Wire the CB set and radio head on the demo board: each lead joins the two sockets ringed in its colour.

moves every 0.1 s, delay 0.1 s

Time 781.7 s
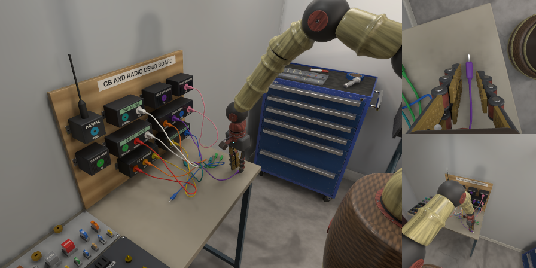C531 R541675477511599510568500426023e580521430

R501507499
R501502500
hold
hold
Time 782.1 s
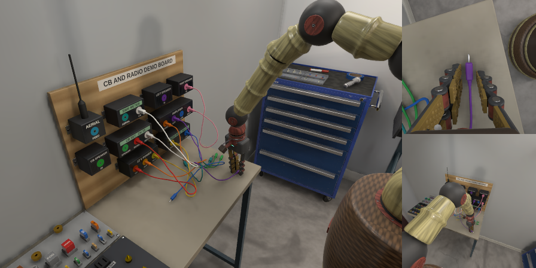C531 R541678476511599510568500427023e579523431

hold
R501499500
hold
R501500500
hold
hold
R501500500500500500477
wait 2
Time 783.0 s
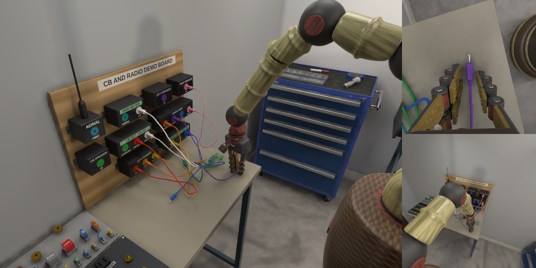C531 R541678477510599510568500427023e579523431

hold
hold
R502499499
hold
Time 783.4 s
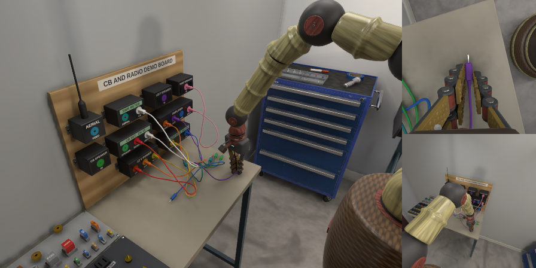C531 R541679477510599510568500427011e579523431

hold
hold
hold
hold
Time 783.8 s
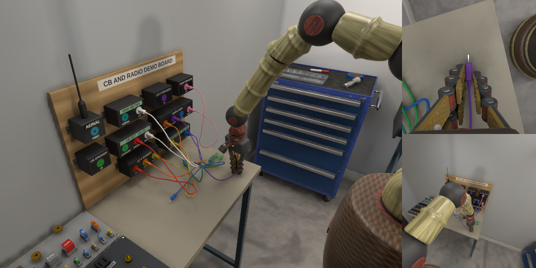C531 R541679477511599510568500427010e579523431

hold
R500490500
R499480499
R495466498500499500500
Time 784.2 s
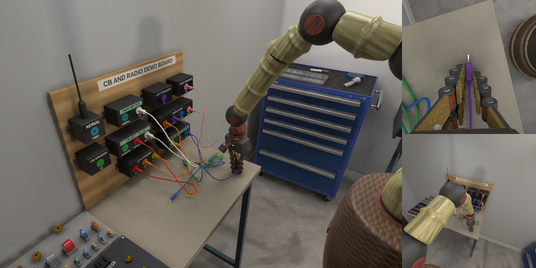C531 R541677477511599510568500427010e579523430

R491458496499497500500
R481450494498488500500
R474448492497478500500
R468451491497468501500
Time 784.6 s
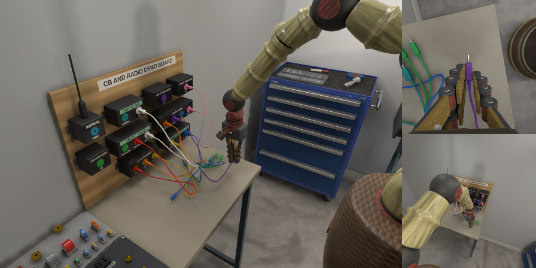C531 R534657474509599510579499439010e583511423

R465455493497463501500
R464459496497460501500
R463459498497459501500
R463460501498459502500
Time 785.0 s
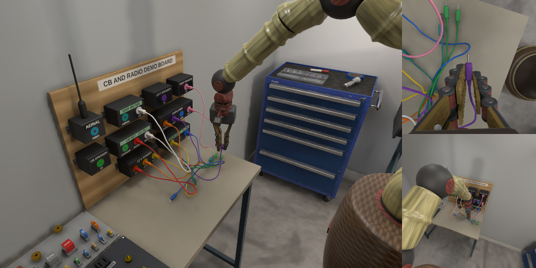C531 R518640472502600509599499489010e584505418

R462460503499459502500
R463461505500459502500
R463461508501460502500
R463461511502460502500
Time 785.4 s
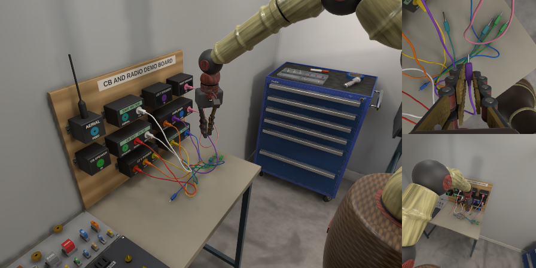C531 R502624474495600508589501545010e582503416

R463460513502461502500
R461460516502467502500
R460459518502475502500
R463463519502485501500
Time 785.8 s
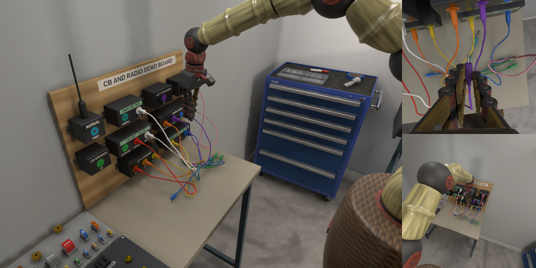C531 R486608480490599507559500580010e577507419

R468469518
R476478515
R484486512
R493492507
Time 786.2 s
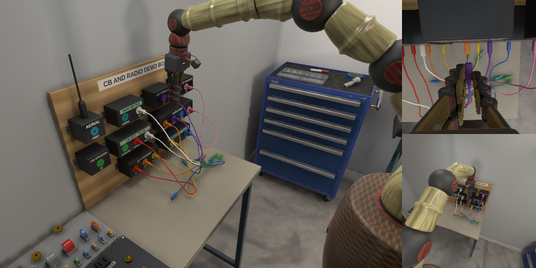C531 R474599486489599507555500584010e570515423

hold
hold
R503499499
hold
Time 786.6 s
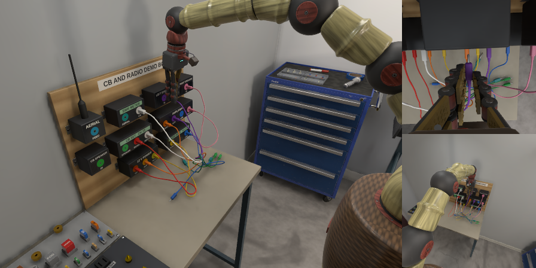C531 R474598487489599508555500583010e570515423

hold
hold
hold
hold
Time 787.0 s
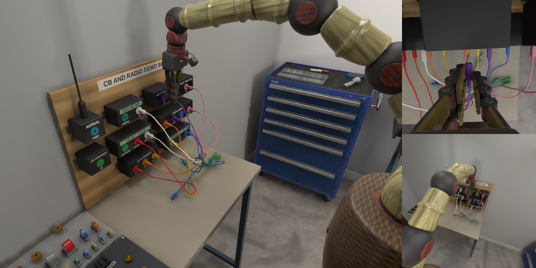C531 R474599487489599508555500583010e569515424

hold
hold
hold
R501499501
R499499502
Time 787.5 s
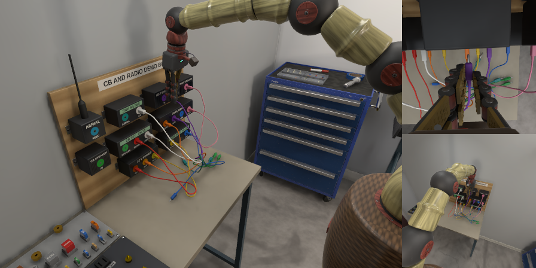C531 R474599487489599508555500583010e569515424

R496500504500499500500
R494499505
R493498506500499501500
R491498507501500503500
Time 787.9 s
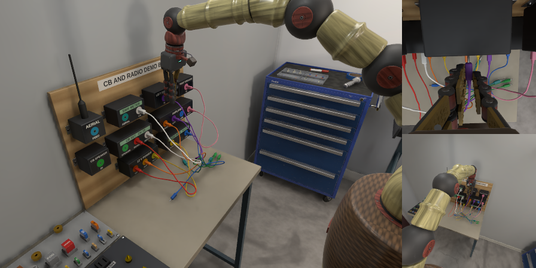C531 R472599488490599507554500584010e567520425

R487498510502500504500
R483498512503500505500
R480498515
R476498517
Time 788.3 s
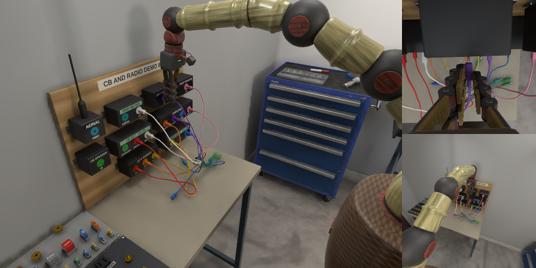C531 R472599488491599506554500584010e563526428

R474498518505500506500
R495503504500500500500 B500500500
R502506500498500498500
hold
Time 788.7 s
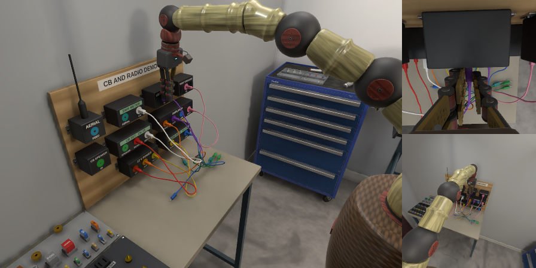C531 R469598490491599506554500584010e561530429

hold
hold
R506506497499500497510
R506506497498500497506
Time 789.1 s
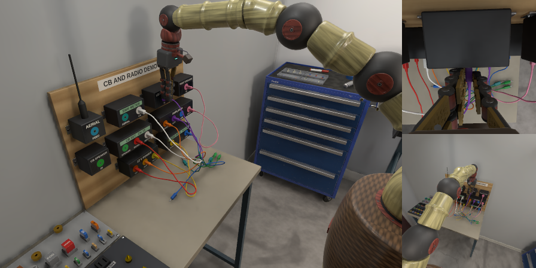C531 R469598490490599506554501584010e564525428

hold
hold
hold
R504497498500500500500
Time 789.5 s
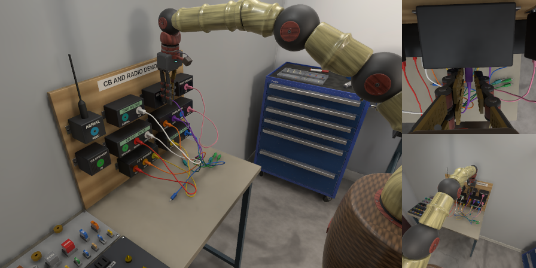C531 R469600490492600504554501584016e564525428

R504498499
hold
hold
hold
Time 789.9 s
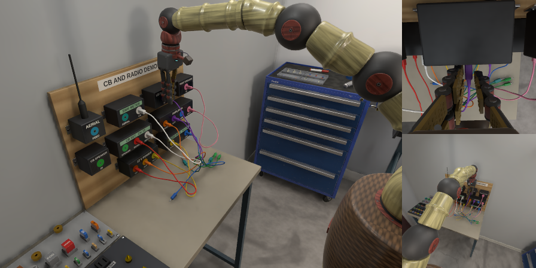C531 R470600489492600504554501584016e564525428

hold
hold
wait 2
R503498499
hold
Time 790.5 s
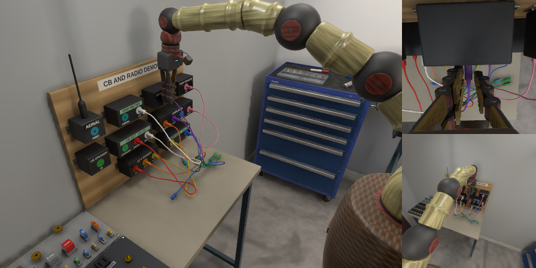C531 R470600489492600504554501584016e564525428

R503498499
R503498499
hold
hold
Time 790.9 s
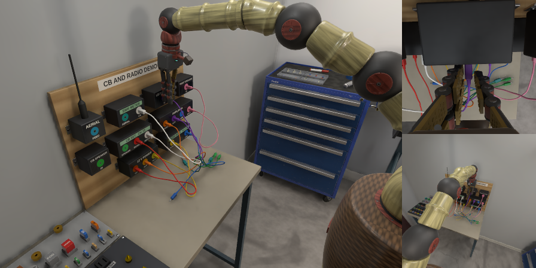C531 R470600489493600504554501584016e564525428

R504499499
R506500497
R509501495501500501500
R510501493502500501500
